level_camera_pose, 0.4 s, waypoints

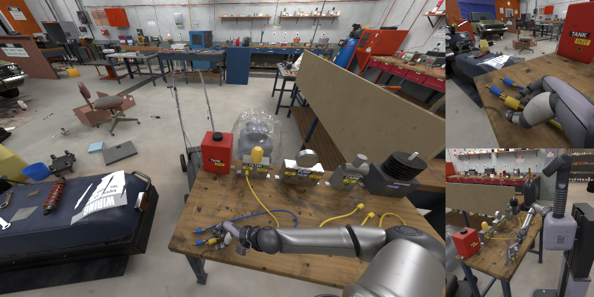R -28 597 200, -68 67 -30, -39 1 92, 15, tips 12 20 104, 12 59 105, 6 37 62, -8 34 56. Base. Camera 614, 0 64 77, 100 0 0
R493649300432567470461501592015t500500500i500500500m500500500r500500500 B500500500

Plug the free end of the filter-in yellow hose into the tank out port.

R494650298432567470461502592015r500500499
